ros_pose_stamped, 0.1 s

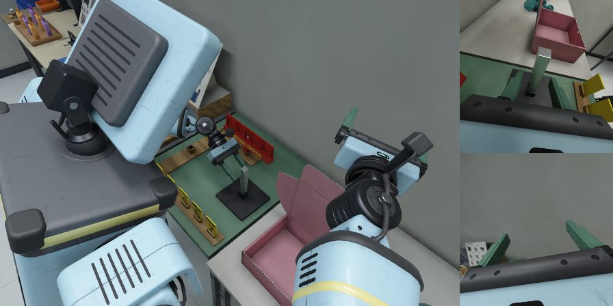R 513 -305 611, 89 44 -7, 43 -89 -13, 110. L 488 76 126, 11 -86 -50, -99 -13 0, 50. Base. Camera 54 -479 974, 40 56 -73, 82 -57 1
right_pose: {position: {x: 0.5130, y: -0.3047, z: 0.6106}, orientation: {x: -0.721, y: -0.119, z: -0.653, w: 0.198}}
right_gripper: {position: 0.1100}
left_pose: {position: {x: 0.4883, y: 0.0757, z: 0.1256}, orientation: {x: 0.649, y: -0.571, z: 0.377, w: 0.332}}
left_gripper: {position: 0.0504}
base: {forward: 0.0000, left: 0.0000, turn_left: 0.000}

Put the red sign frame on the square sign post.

right_pose: {position: {x: 0.5130, y: -0.3045, z: 0.6105}, orientation: {x: -0.721, y: -0.119, z: -0.653, w: 0.198}}
left_pose: {position: {x: 0.4969, y: 0.1045, z: 0.1422}, orientation: {x: 0.653, y: -0.580, z: 0.364, w: 0.323}}
